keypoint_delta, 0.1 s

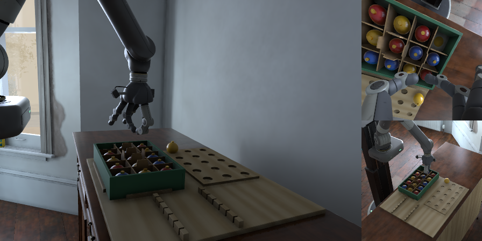R -146 204 907, -3 100 3, -68 -4 73, 13, tips 0 -19 158, 30 124 157, 0 17 160, -30 124 157. Base. Camera 1277, 1 17 99, 100 -5 0

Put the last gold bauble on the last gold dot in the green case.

R537499535505500497498500504t500500500i500500500m500500500r500500500 B500500500
